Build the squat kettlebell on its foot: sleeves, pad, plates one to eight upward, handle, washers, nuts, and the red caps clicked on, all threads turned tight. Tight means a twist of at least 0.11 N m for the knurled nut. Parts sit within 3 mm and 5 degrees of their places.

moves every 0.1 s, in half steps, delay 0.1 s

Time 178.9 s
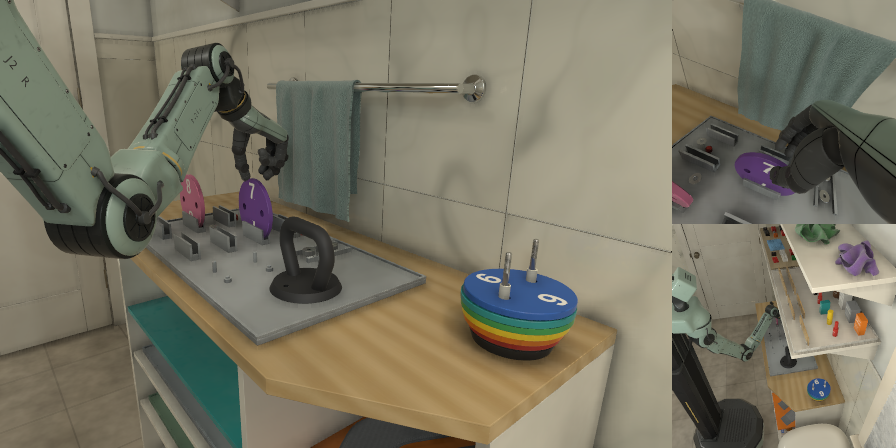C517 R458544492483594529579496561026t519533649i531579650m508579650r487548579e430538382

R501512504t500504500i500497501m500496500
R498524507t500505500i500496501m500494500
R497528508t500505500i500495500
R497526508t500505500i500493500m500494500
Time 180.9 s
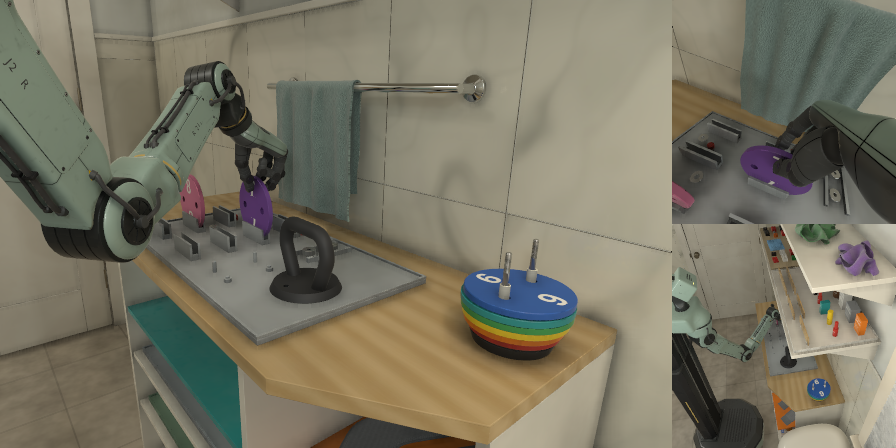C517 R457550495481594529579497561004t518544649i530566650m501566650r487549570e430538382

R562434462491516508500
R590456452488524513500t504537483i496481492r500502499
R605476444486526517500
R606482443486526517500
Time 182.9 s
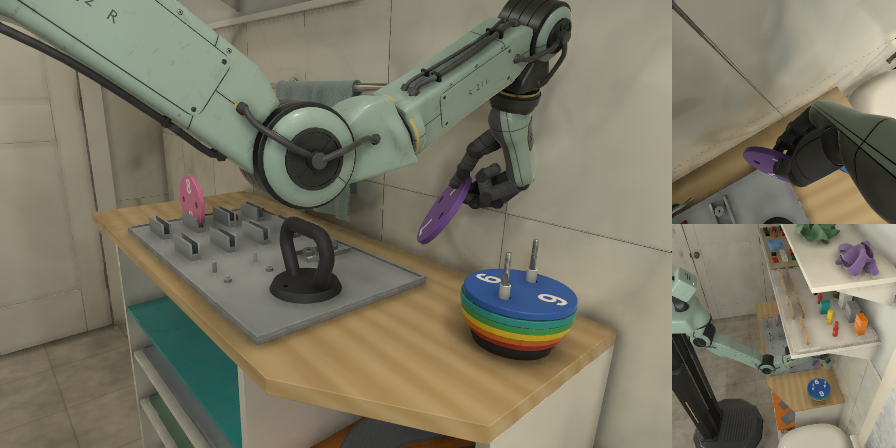C517 R558538428445559559568573490004t517543649i531565649m505567650r487552568e495513359

R559482418515524532500
R550484420516524531500
R539488419518524530500
R528494416518526530500
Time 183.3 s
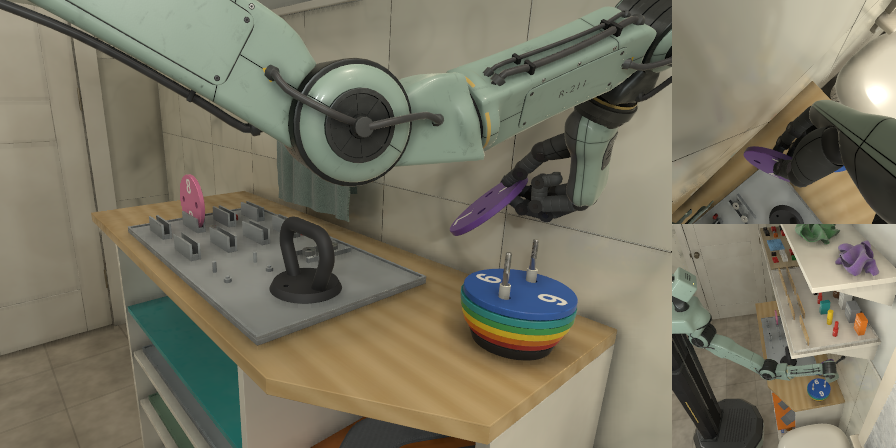C517 R569535413445541573549586488004t517543649i530565649m505567650r487552568e502507350

R511504409519526528500
R497512405521524527500
R487516411518520524500
R483516425516516518500
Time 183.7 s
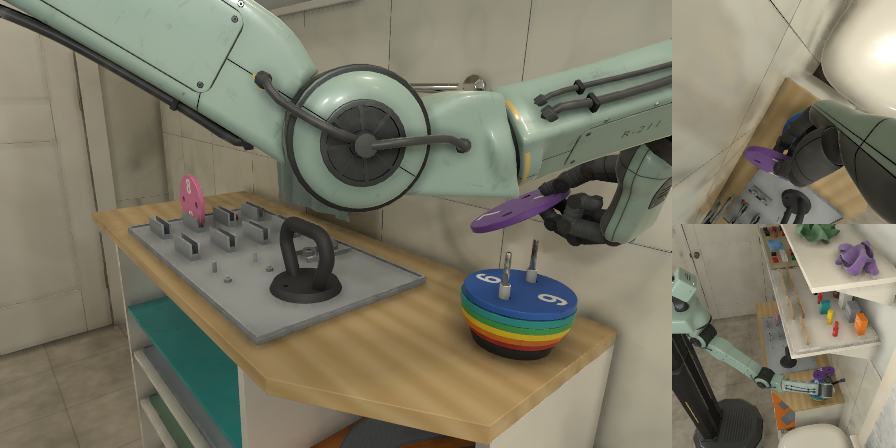C517 R573536394455520587528596493004t517543649i530565649m505567650r487552568e502510335

R485510458509508511500m502481490
R492500488
hold
Rt506537483m495482492
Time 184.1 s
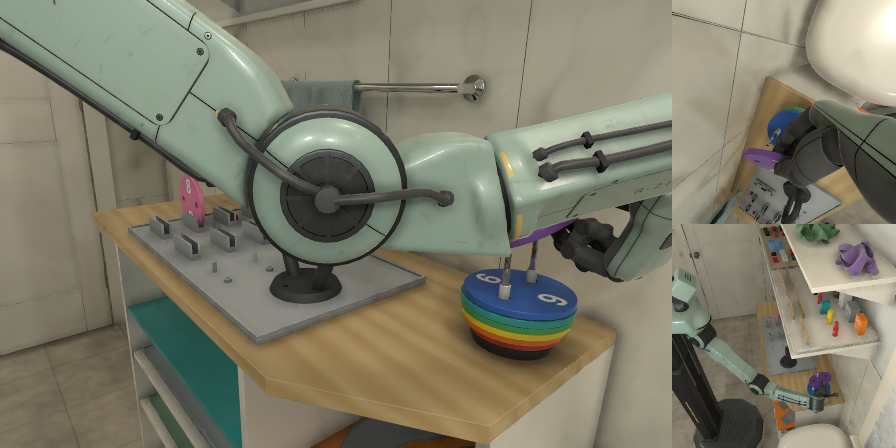C517 R571538384461511591520598497003t514544648i530563649m513570650r487552568e499516329

R499496498504500502500
Rt510536484i497485494m495480491
Rt513535484i497486494m497477489
R497498500499504508500t514535484m498476488
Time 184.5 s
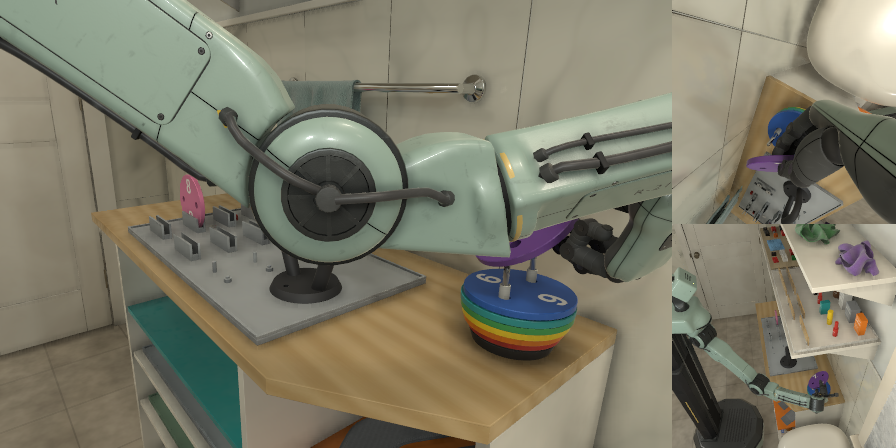C517 R571538384461510591520598497003t511545647i530562648m509571651r487552568e499516328

R496504498493508519500t515536484i496487493m499475487
R497508497488512526500t517536484i496484492m505474486
R499510498484516530500m500475487
R497512497484516530500t516536483i497487494m496477489
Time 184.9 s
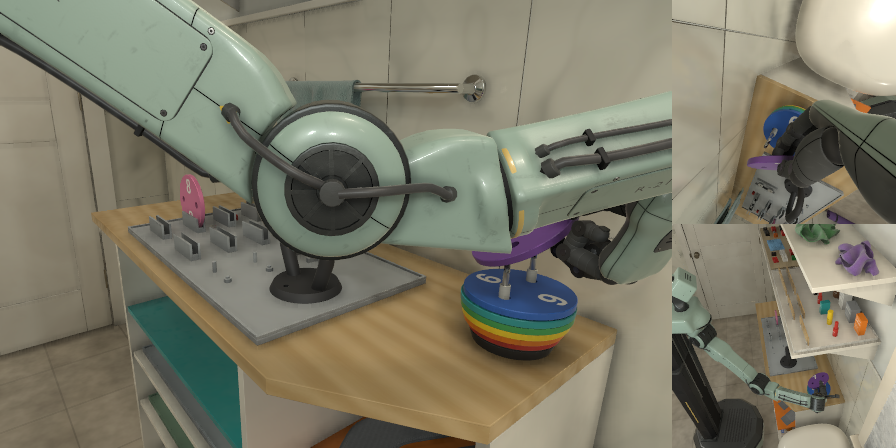C517 R571540384465512593509599491003t511545648i530562648m511571651r487552568e499515329

R497512497485512526500
R497514500490508519500
R497518500t518536483m499475487
R497524500
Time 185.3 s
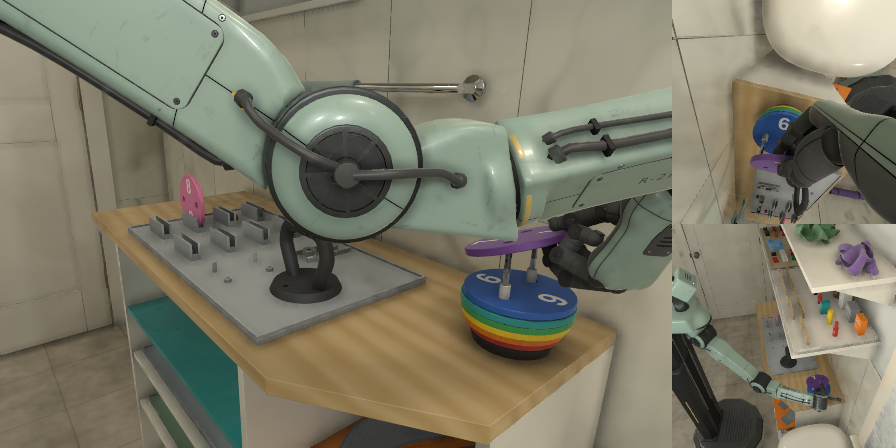C517 R572544383472517594489597479004t511545648i529563649m505571651r487552568e501513330

R497530500
R499534498497500503500t515536483i498484493m495479490
R500536500493500501500
R500528503483498499500i497480491m494479489
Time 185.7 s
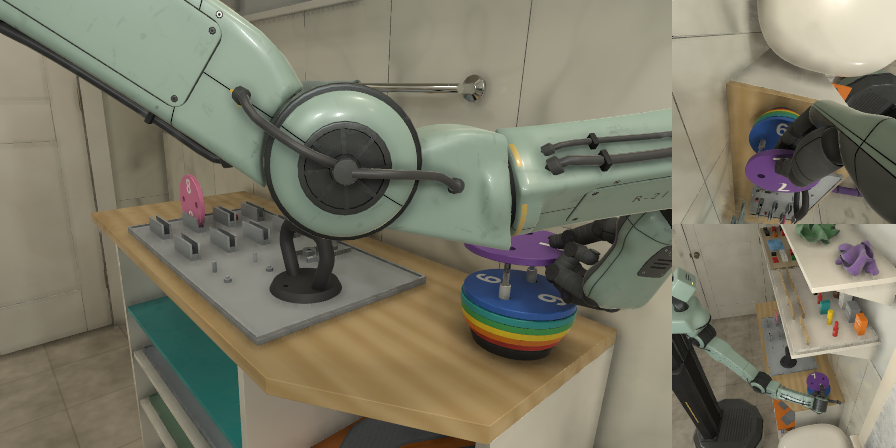C517 R571551383471517594488597478003t518546647i530567650m513569651r487552568e501512331

R501520504472496498500t512534484i495477489m493478487
R504520505469494498500
R504526505474494501500
R501528504483496504500t506536484i498480491m494481489
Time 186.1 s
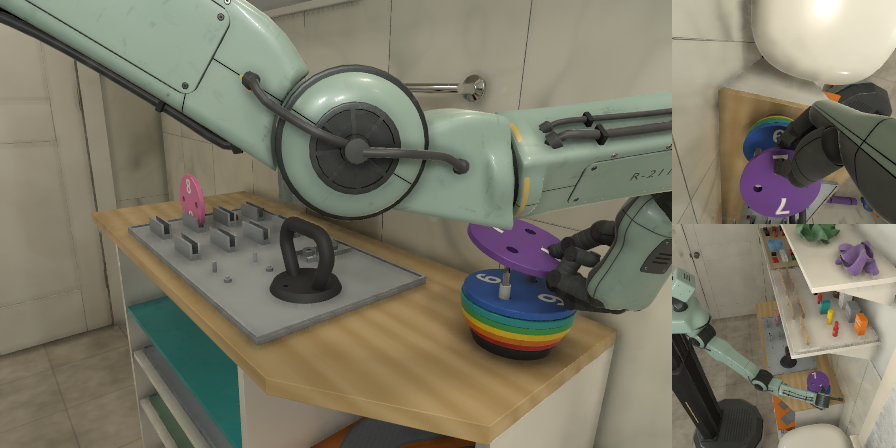C517 R571552383468530590491593466005t518544648i529568650m513568651r487552568e503509334

hold
hold
R497522505
hold
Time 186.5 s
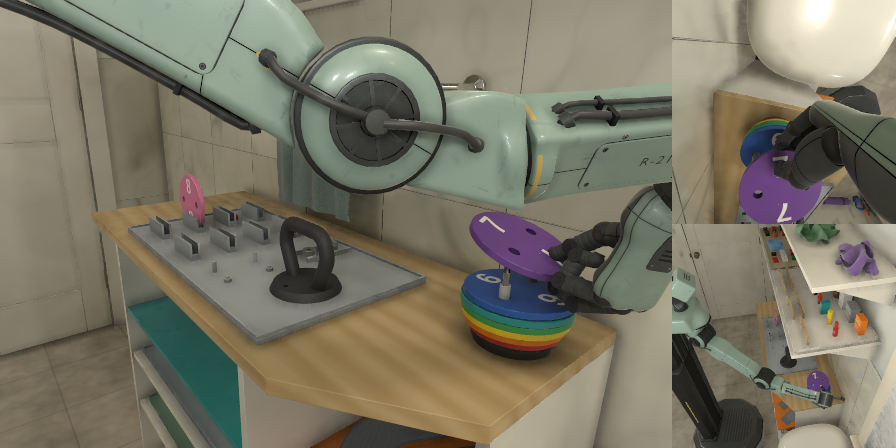C517 R572554383466532588489592462007t516542648i532568650m511568652r487552568e506505335

R497510503497500497500
R500494497510502497500
R502484496517504496500
R502482496516506494500i495483493
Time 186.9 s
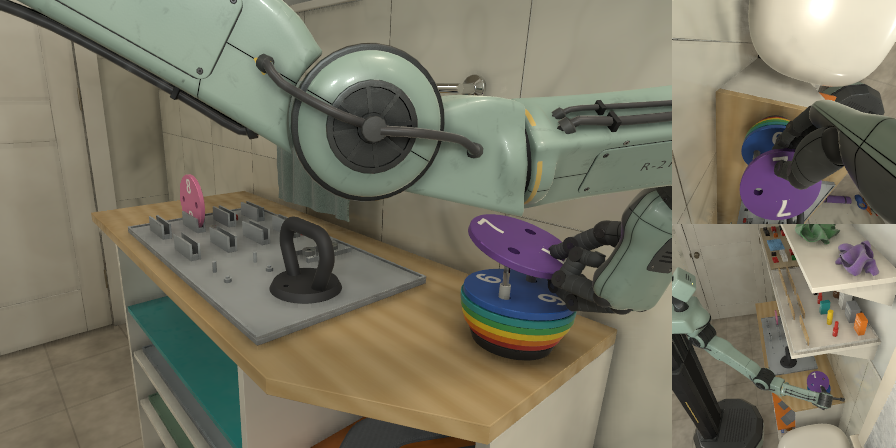C517 R572552383468527591489594469004t515543648i532565649m511567651r487552568e504508332

R499484496515506493500t509538483i496485494
R499486496516504491500
R499486496518504493500
R500484497518504493500
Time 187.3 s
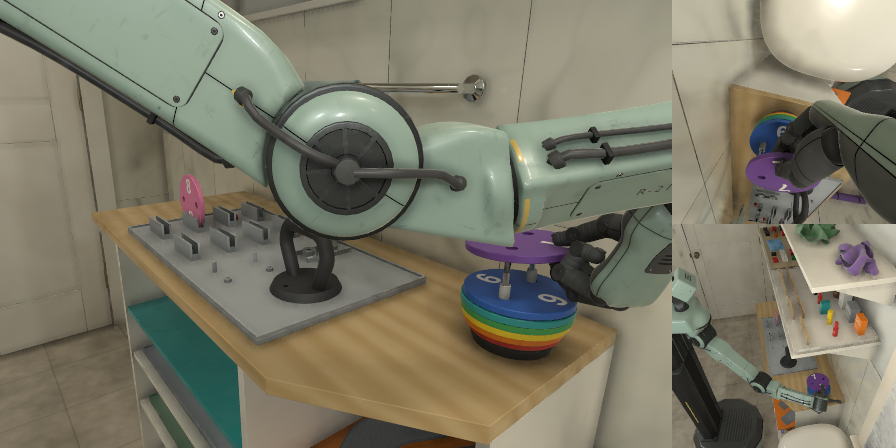C517 R572548382472518594493597479003t515543648i531563649m511566650r487552568e501513330

R499482498519504494500t510539482i497488495m496483491
R498480501519504494500
R498476501515504495500
R495470504509508498500
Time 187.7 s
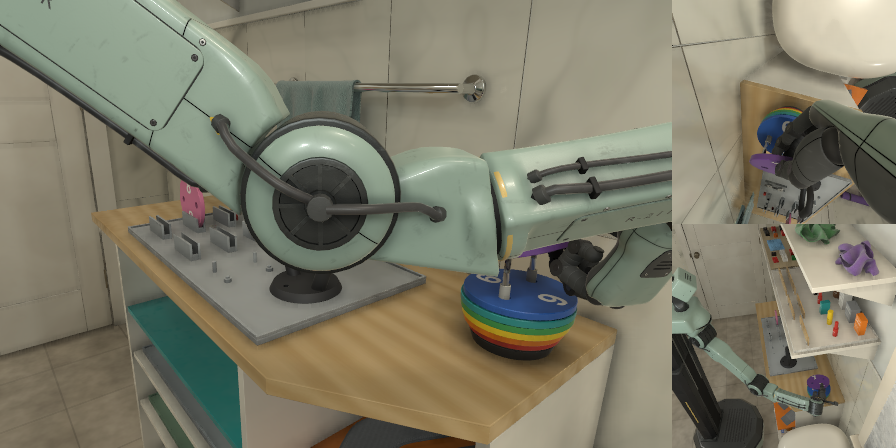C517 R572545382476508597497600491003t514543648i531562649m509568650r487552568e497518328

R494466505506510500500m498479490
R493466504504510502500
R494472502503508503500m499477489
hold
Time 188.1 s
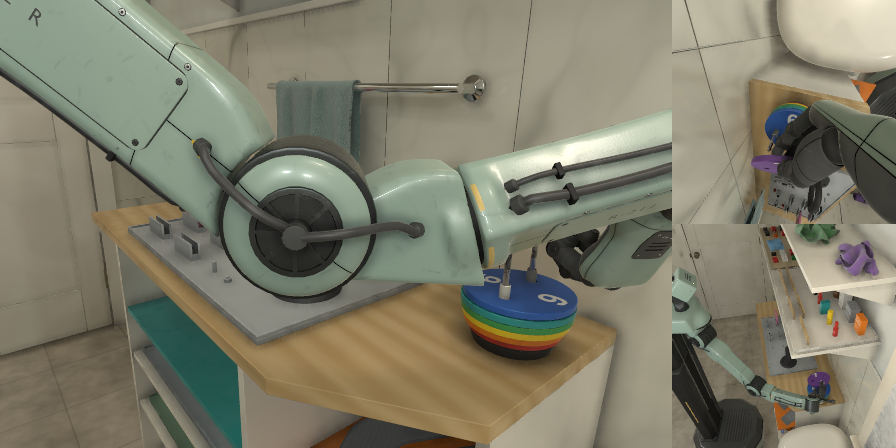C517 R572539383483506598499600494003t511544647i531563649m505570651r487552568e494522327

R500494500
hold
hold
hold
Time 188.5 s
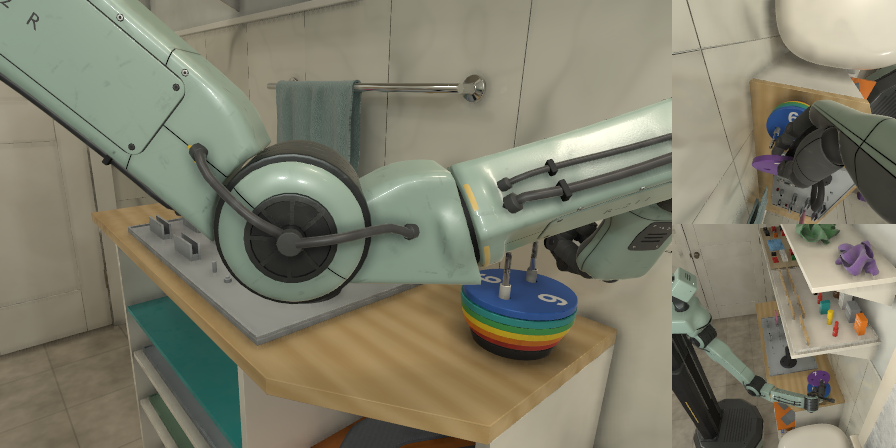C517 R572538384484506599498600494003t511544647i531563649m505570651r487552568e493522327

Rt515537483i496487494m502477488
R496492498
hold
R496494498
hold
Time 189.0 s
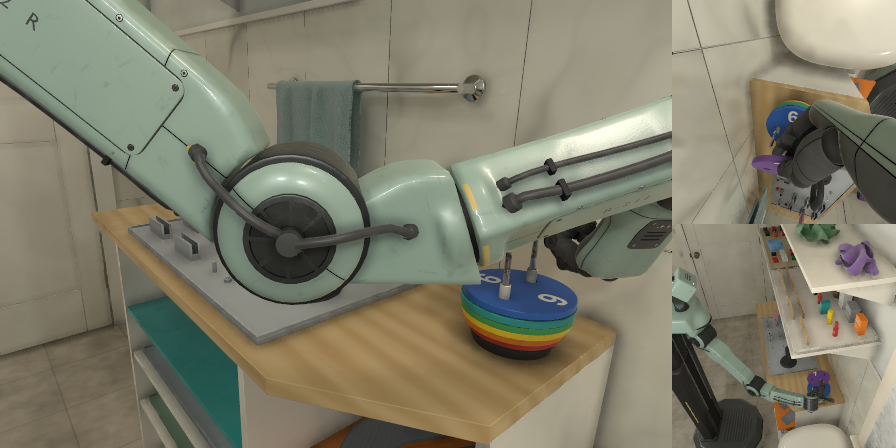C517 R572537383484506599498600494003t511544647i530563649m505571651r487552568e493523327

hold
R500506500497506503500
R502516499489514502500
R502520499489514502500
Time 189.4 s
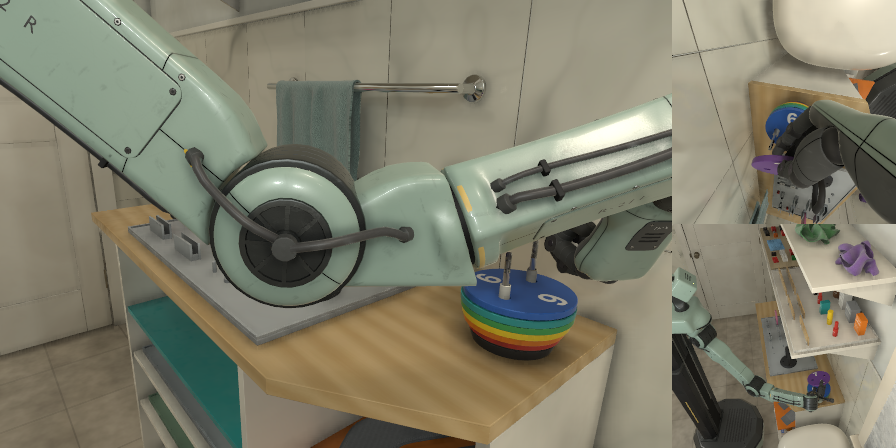C517 R572539383487509599498600491003t511544647i530563649m505571651r487552568e492523327

R500516500493510504500
R499516498495506504500
R499516498
R497518500
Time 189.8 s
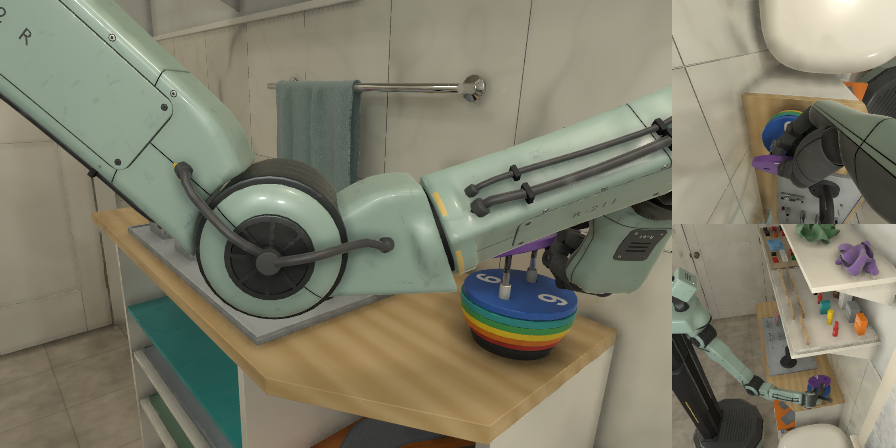C517 R573545383494517598497599483003t511544647i530563649m505571651r487552568e489526329

R497520500505500503500t516537483i497486494m501476488
R497522500
R499524498501500504500
R500520500493500504500m496477490
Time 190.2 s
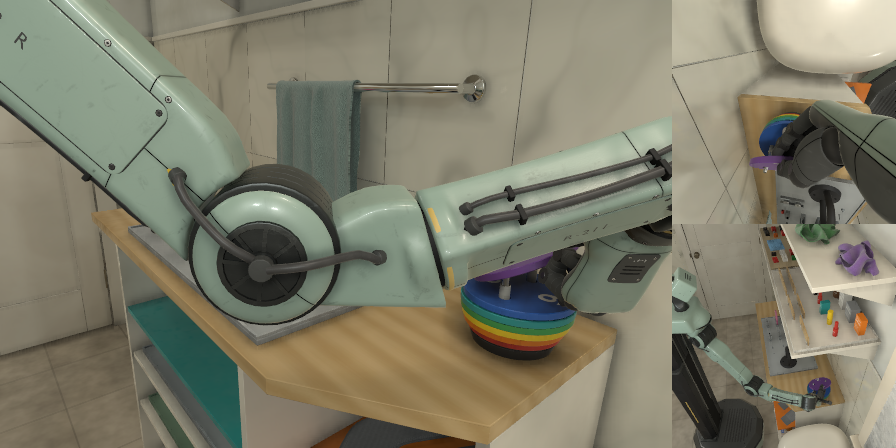C517 R572551384494516599496599484003t512545648i530562649m511571651r487552568e488527329

R500512500484500503500
R498506501475498505500
R500498500471496506500t515537482i496485492m504475486
R500502500480496507500
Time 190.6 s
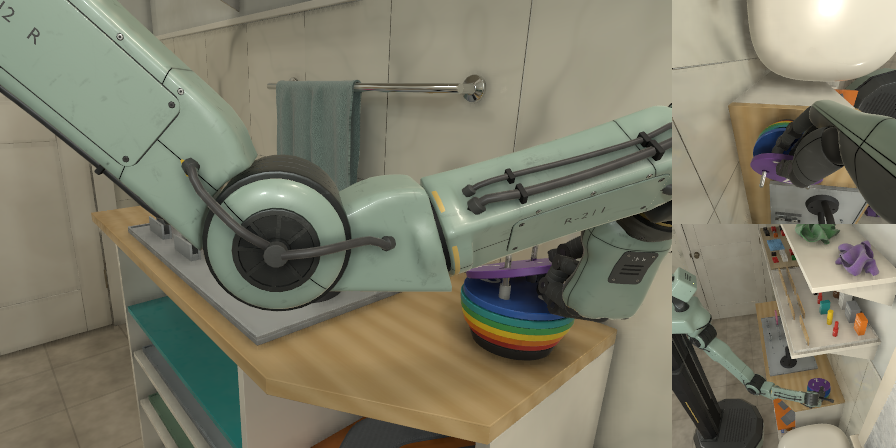C517 R573554383492533594494594467003t513545648i530564650m502570652r487552568e491524332

R502508499489498509500
R500504497t511535483i497482492m500477487
hold
R499496498498500501500
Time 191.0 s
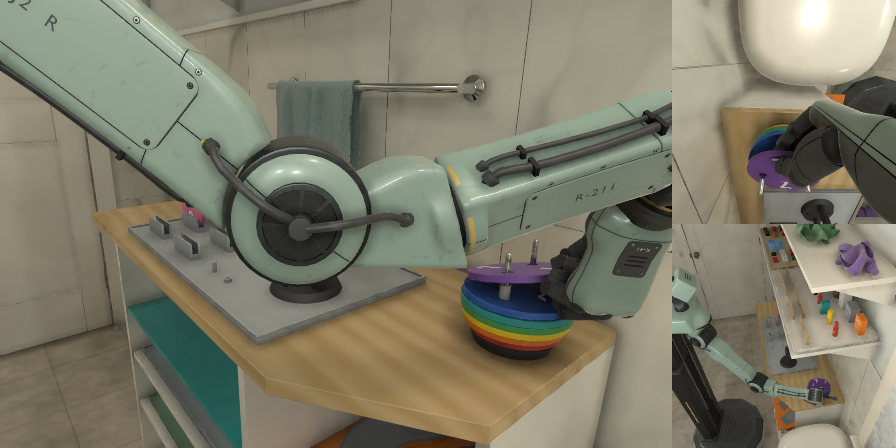C517 R573556383489537592491592462003t517546647i529567650m511570652r487552568e493522334

Rt509534484m495479489
hold
R500498500
Rt510533485m500475487
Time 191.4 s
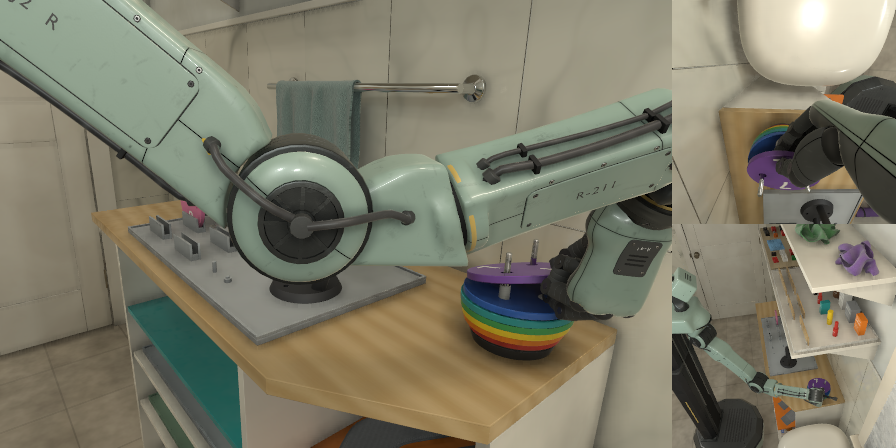C517 R573556383489538592491592461003t515547647i528567650m505571652r487552568e493522334

hold
R498500501499500498500t507528488i499483493m500478488
R503502503485498495500t502512496i500493498m497489495
R505502509471496491500t499500500i499500500m498499500
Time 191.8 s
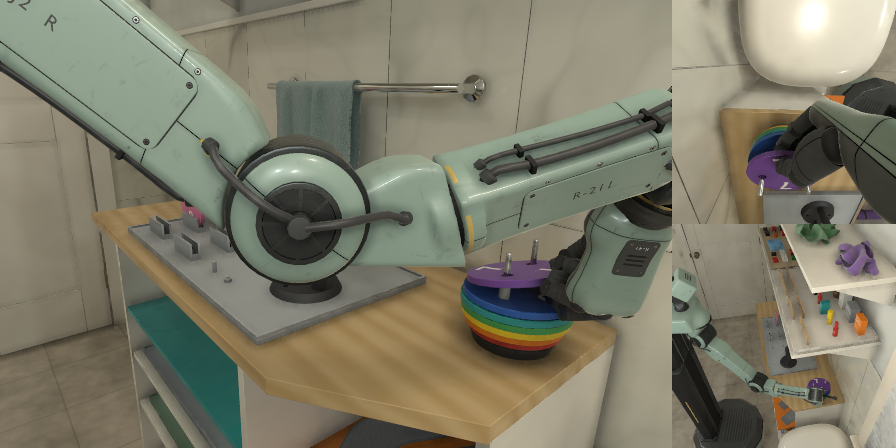C517 R573557383490540591492591459003t515547647i529567650m505571652r487552568e493522334

R503498516464496489500t501499500i499501500m501501500
R499498514461498489500m499500499
R499500514462498490500t501498500i499499499m499500499
R499502514462498490500t500497500i499499499m500501499
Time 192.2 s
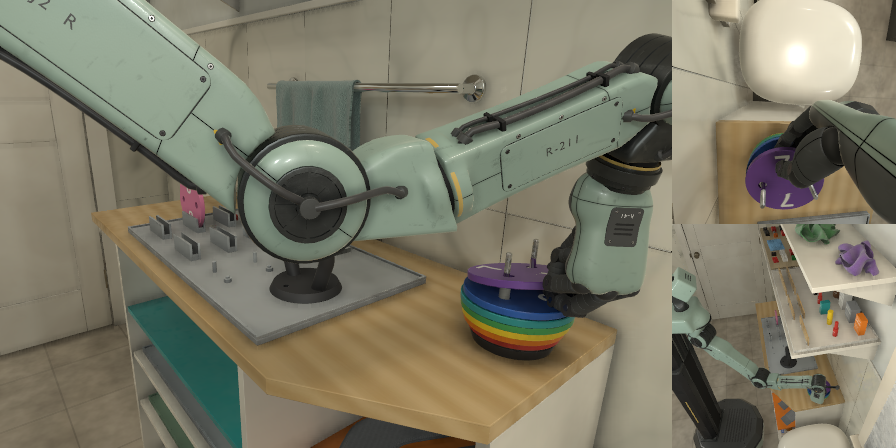C517 R574558385492566575502575434009t515545647i529572651m505573652r487552568e493521344

R501502510474498491500t501493500i499503498m500505499r500499502
R500502506489498493500t503489501i501507498m502508498r500498506
R502500496497500497500t504489501i502507498m502505499r500499506
R507500484t503495501i502505499r500499507
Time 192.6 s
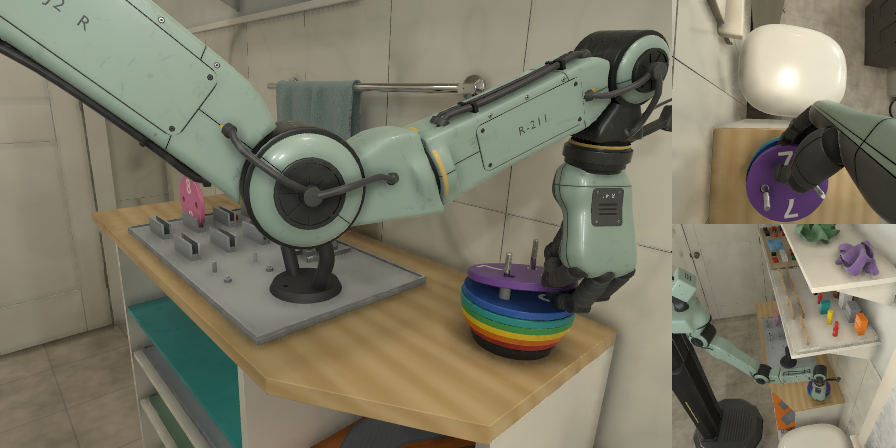C517 R574558386495574567506567426022t517536648i529578649m506576650r487550572e492520348

R510502475i502502500m502503500r500499506
R510500475i502500500r500498505
R512490471i501498501m502501499
R515480466i500497501
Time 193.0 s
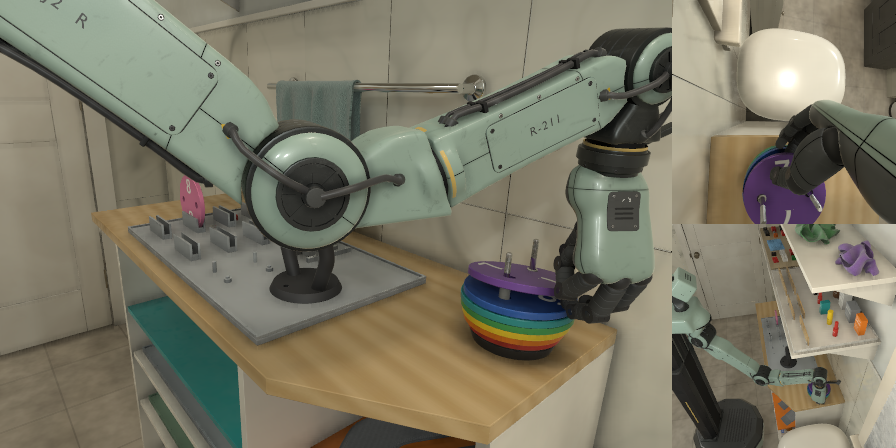C517 R576558381495574567506567426029t519533648i531581649m508581650r487549579e493520346

R512482474m501499500
R504494489m499498500
hold
hold
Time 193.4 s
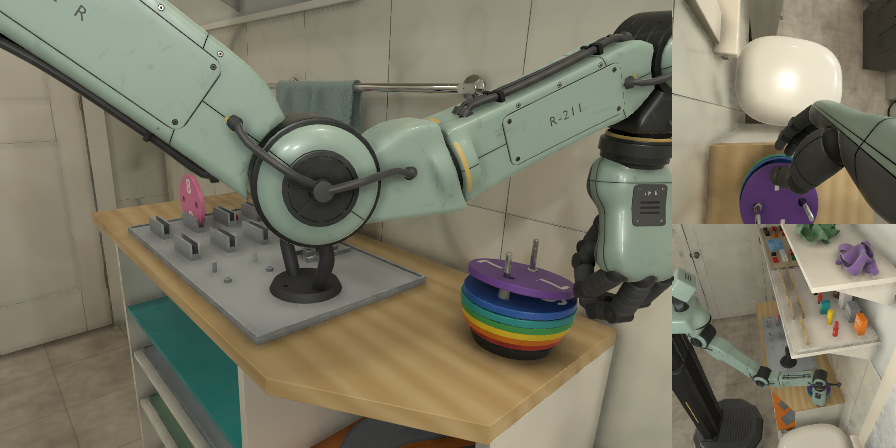C517 R578555377495574567506567426027t519533648i531579650m509579650r487548579e495518343

hold
hold
R501500502
R503502500
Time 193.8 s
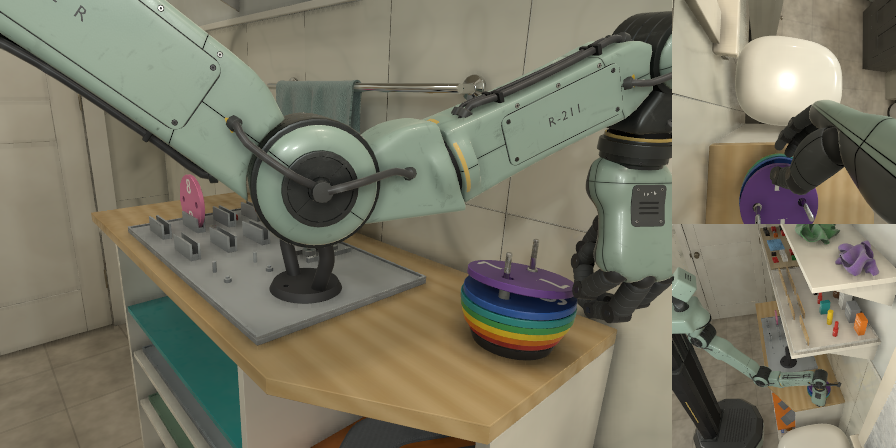C517 R578556377495574567506567426027t519533648i531579650m508579650r487548579e495518343

hold
R500500500
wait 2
R500496500
R500486500e500486500
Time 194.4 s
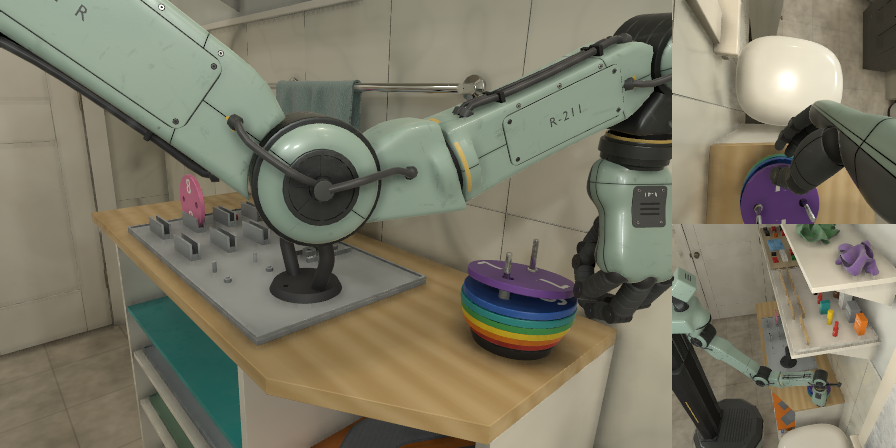C517 R579556377495574567506567426027t519533648i531579650m508579650r487548579e495518343

R500470500e500470500
R500456500e500460500
R500450500e503458500
R500456500e500460500
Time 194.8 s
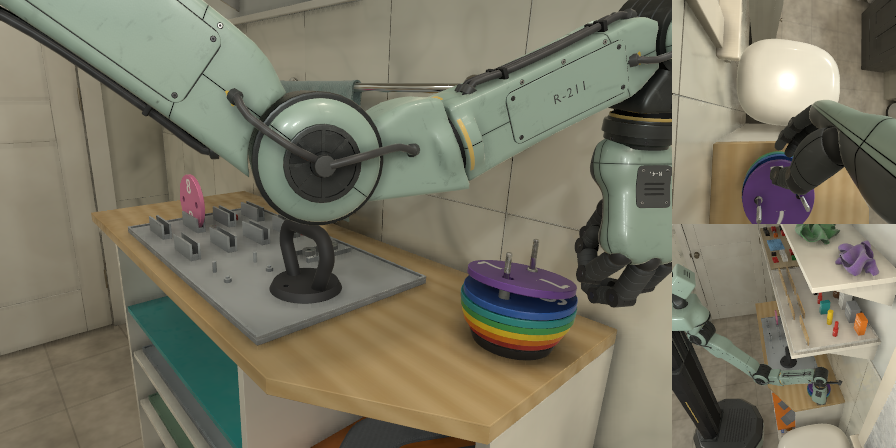C517 R579549377495574567506567426027t519533648i531579650m508579650r487548579e495513343

R500460500e500462500
R500468500e499464498
R500482500e496472498
hold
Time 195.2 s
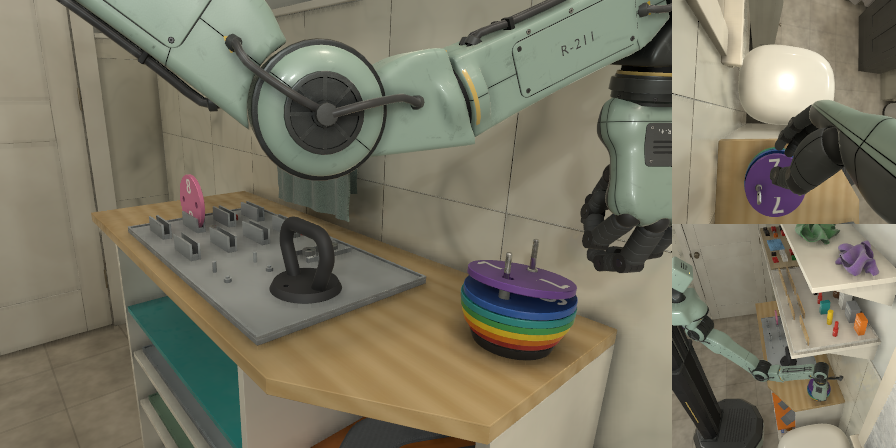C517 R579540377495574567506567426027t519533648i531579650m508579650r487548579e495504344

hold
hold
hold
R509518513500490500500
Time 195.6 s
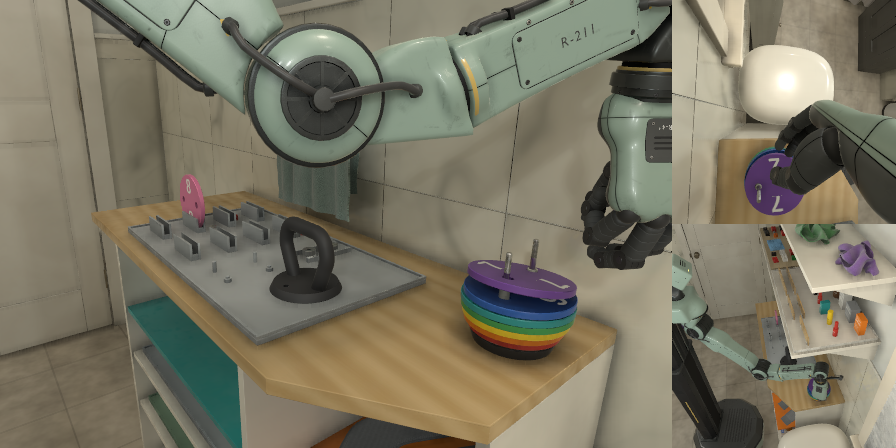C517 R579540377495574567506567426027t519533648i531579650m508579650r487548579e495502343

R517538525500482500500
R522548531500478500500
R523548533500478500500
R520544530502478499500
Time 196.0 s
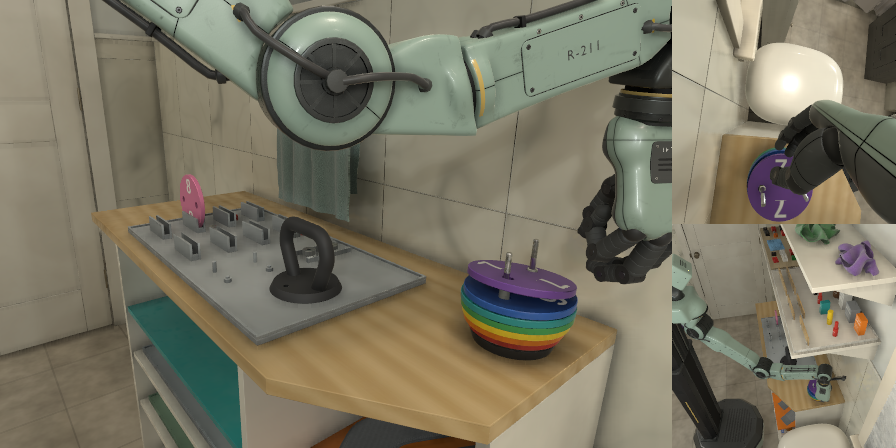C517 R581547381487574566514567427027t519533648i531579650m508579650r487548579e498498345

R518540527500480497500
R510532523499486498500
R499522517499494498500
R492512512500498497500
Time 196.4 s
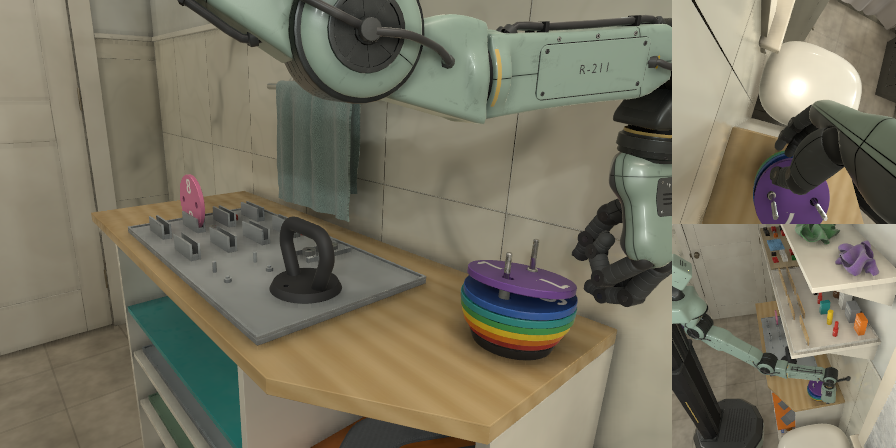C517 R584556387477574563524567430027t519533648i531579650m508579650r487548579e503490349

R488504508
R491500505
R491502505m500499500
R491502505
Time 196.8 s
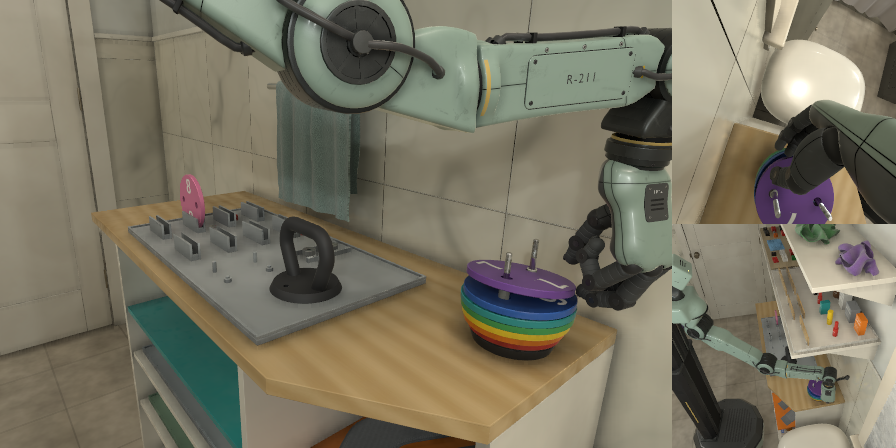C517 R583558389477574563526567430027t519533648i531579650m508580650r487548579e500493349

hold
R495500504m499496499
hold
Rm499495499
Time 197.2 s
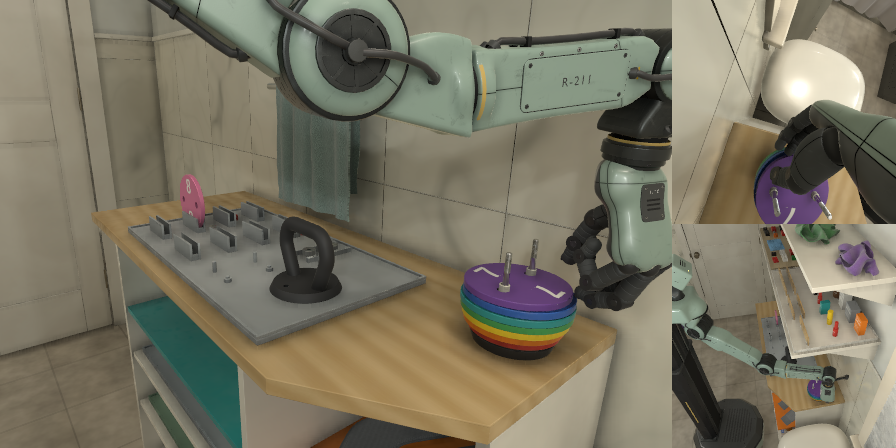C517 R582558389478574563526567430028t519533648i531579650m509582650r487548579e500494349

R503492500500500503500m499494499
R515480495
R519456494500500500500m499494498
R510434497500498497500m501500500
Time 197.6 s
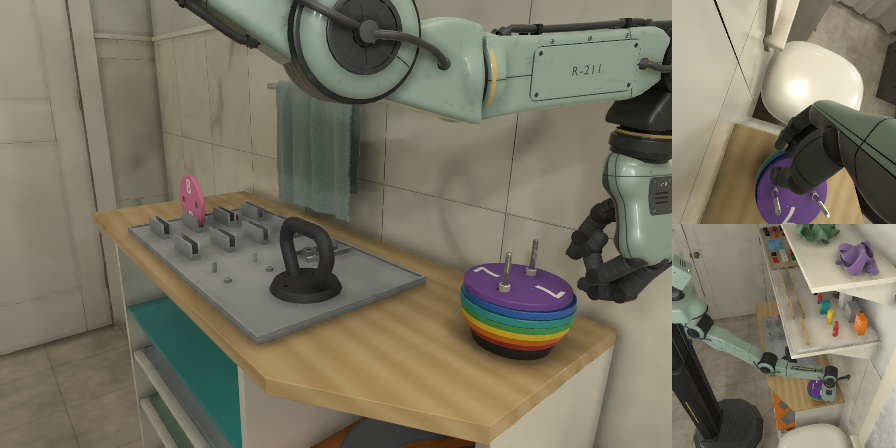C517 R585553388477574563526567430025t519533648i531579650m508576649r487548579e503490350

R493434514501490492500m501502500
R473450536498484486500m501503501
R461460549498480483500
R456464556498478483500
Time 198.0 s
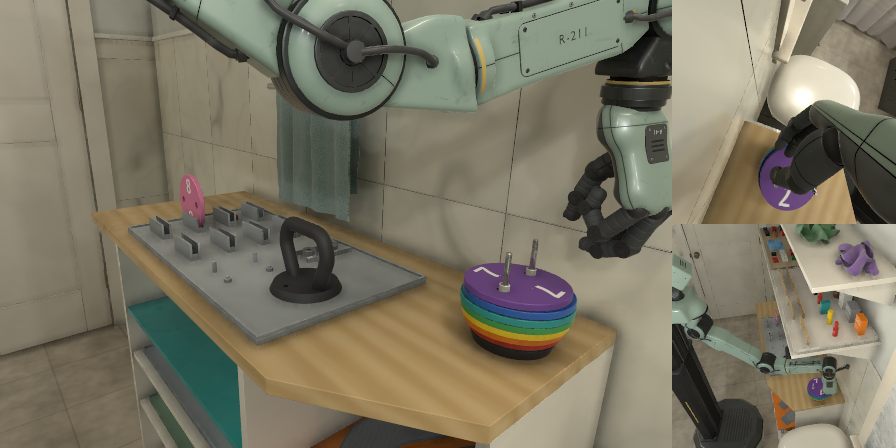C517 R581542393478577560537564432026t519533648i531579650m508578650r487548579e499494351

R442468574499472480500
R425472591497466479500
R414482603496464480500
R408490608496464483500
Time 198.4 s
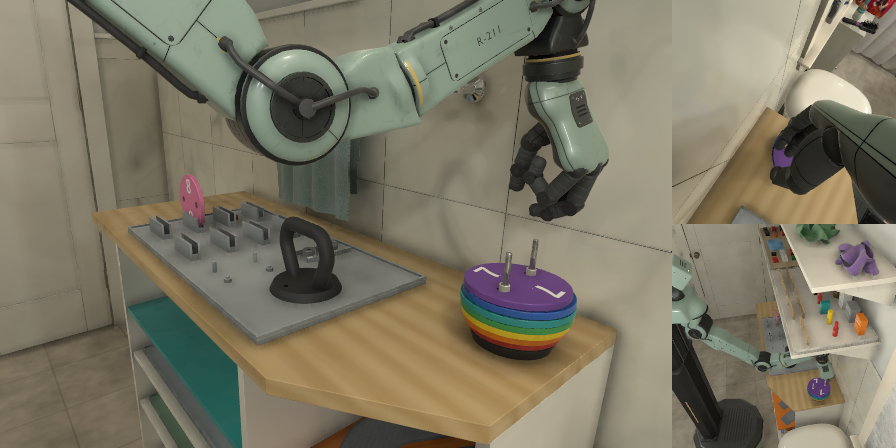C517 R568535410478581554561554442026t519533648i531579650m509578650r487548579e488504358

R407500606494464487500
R407506604491466489500
R404510600489468491500
R400512599488468492500
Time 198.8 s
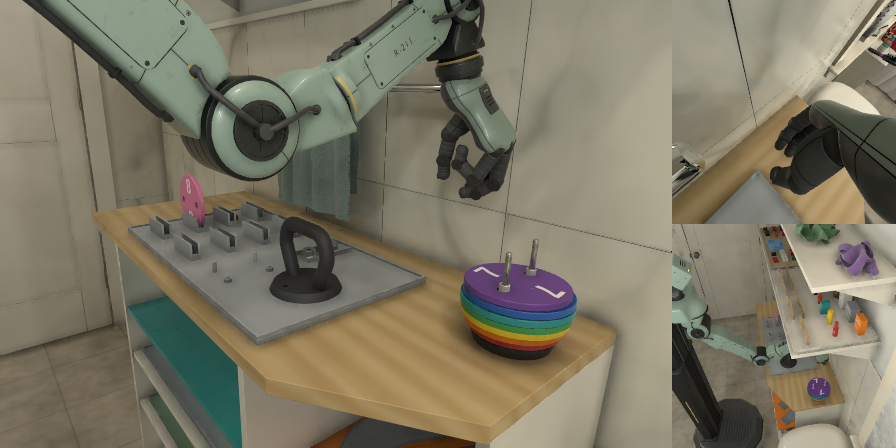C517 R547535433475587542579544457026t519533648i531579650m509578650r487548579e475511369

R398514596488468492500
R398514593488468492500
R395512590488470492500
R391508585488470492500
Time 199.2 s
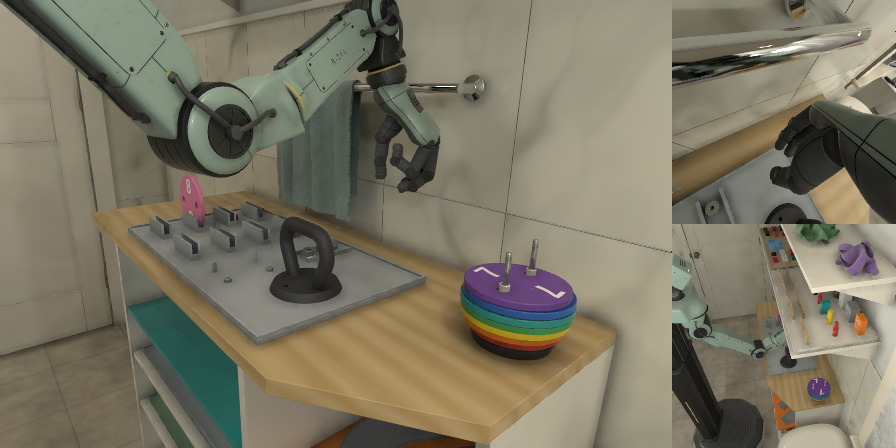C517 R524538453472592526590534474026t519533648i531579650m509578650r487548579e463512380

R387504581488470492500
R386500579489470491500
R384498576491470489500
R381496573492470488500
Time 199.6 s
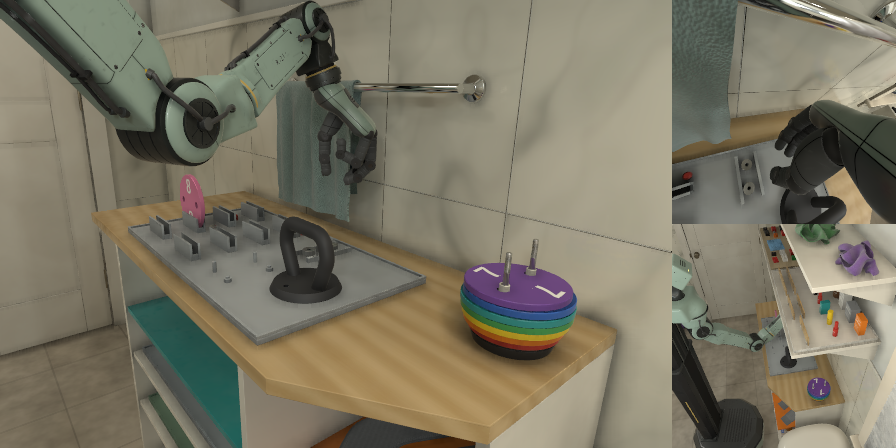C517 R499540471475596511596526493026t519533648i531579650m509578650r487548579e451511389

R380492572494470490500
R379492567494470490500
R377494566495470488500
R377494566497470487500
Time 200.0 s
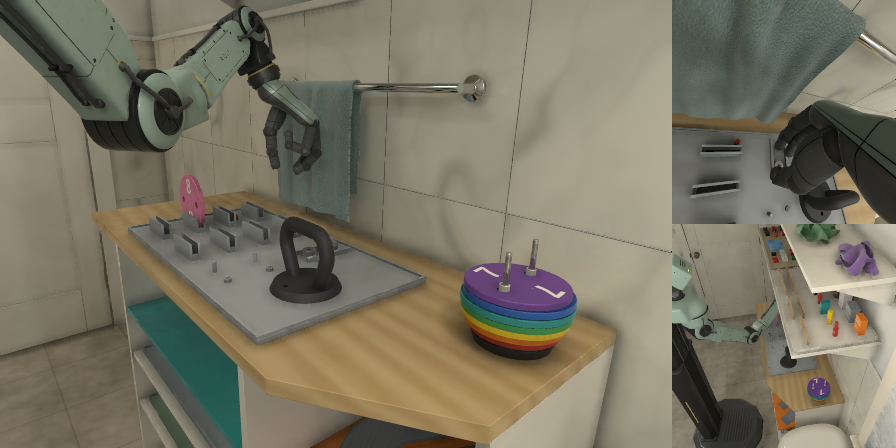C517 R469538488484599500597516517026t519533648i531579650m509578650r487548579e433507399

R376496564497470487500
R376498561498470489500
R376502561500470487500
R377506563501468486500
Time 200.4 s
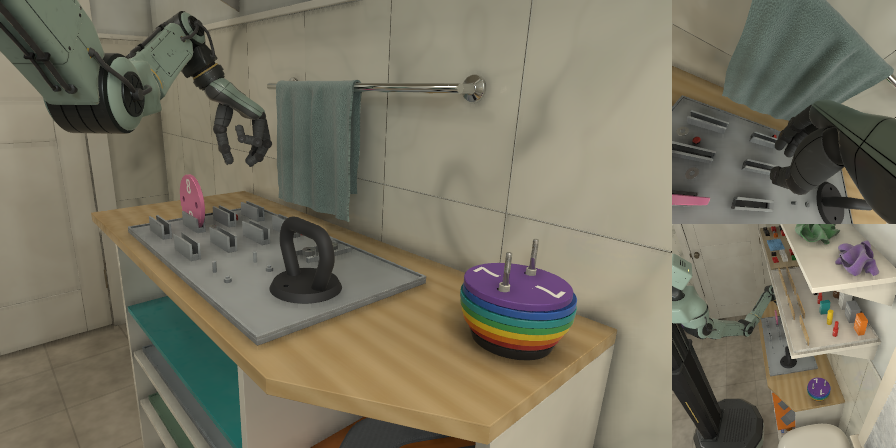C517 R445538500494600495593508537026t519533648i531579650m509578650r487548579e422503404

R377512563501468486500
R382516559502470487500
R406526547502476490500
R436534533502482493500
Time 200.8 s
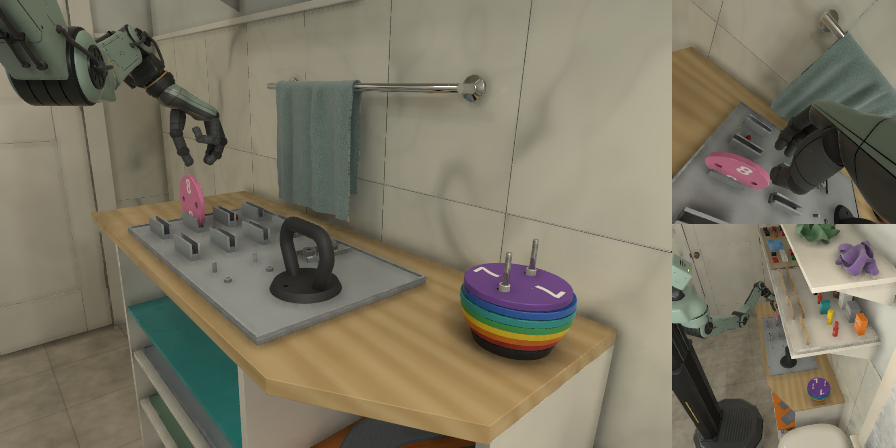C517 R417542514507600494581498559026t519533648i531579650m509578650r487548579e404493411

R469524516503490497500
R493508504
hold
hold
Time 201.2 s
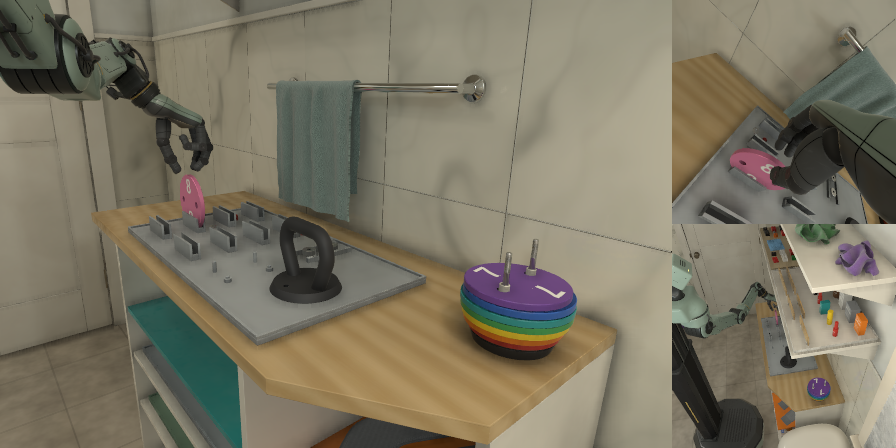C517 R412545516509599495578496562026t519533648i531579650m509578650r487548579e402491412

hold
hold
R503500500
R504500502
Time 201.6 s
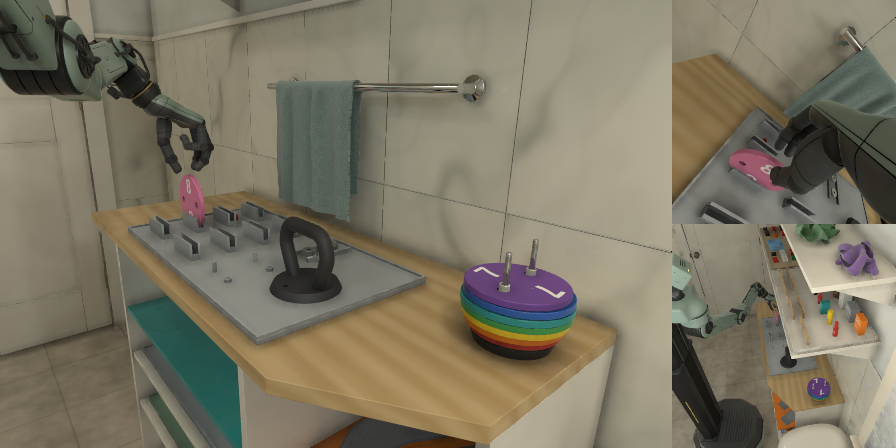C517 R413545516509600496578496562026t519533648i531579650m509578650r487548579e402491412

hold
R500500500
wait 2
R502512499t500503500i500497500m500496500
R503526497t500505500i500495500m500495500
